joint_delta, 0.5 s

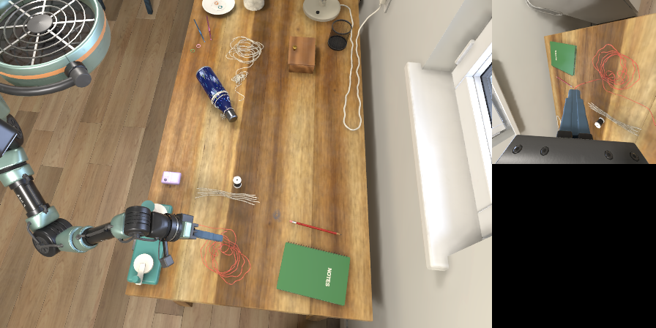R joints 16 52 -53 97 48 -78 -76, 576 294 958, 42 57 -71, -59 -42 -69, 0. Torso joints 533. Camera 839 192 1954, -35 27 -90, 63 78 -1

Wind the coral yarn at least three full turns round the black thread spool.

R505501490500502507503500 T517
